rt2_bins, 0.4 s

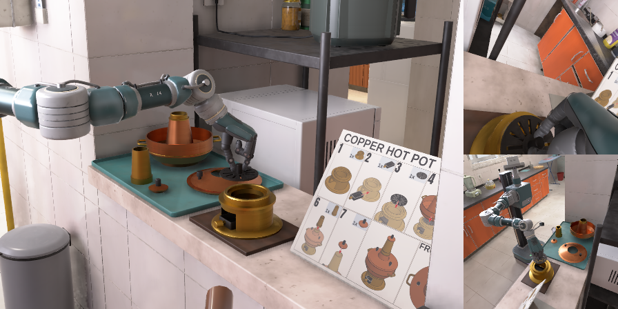R 619 -450 159, 0 0 -100, 91 -41 0, 4, tips 15 33 124, 16 58 126, 7 45 63, -10 43 56, -23 42 51. Base. Camera -86 -1619 629, 48 82 -31, 86 -50 0

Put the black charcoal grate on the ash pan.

0 133 116 114 128 128 128 255 128 128 128 128 128 128 128 128 128 128 128 128 128 128 128 128 128 128
